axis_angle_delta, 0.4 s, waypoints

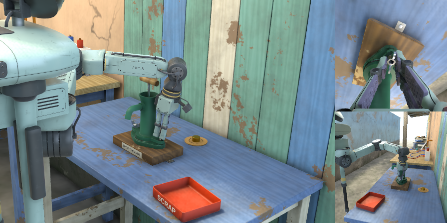R 710 109 96, -8 18 -98, -91 -42 0, 16. Base. Camera -288 -1020 727, 63 70 -34, 75 -66 4

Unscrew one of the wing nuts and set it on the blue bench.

position: 0.0 -0.2 1.9; rotation: -0.04 -0.01 -1.00 0.2; gripper: 0.0
base: 0.0 0.0 0.0
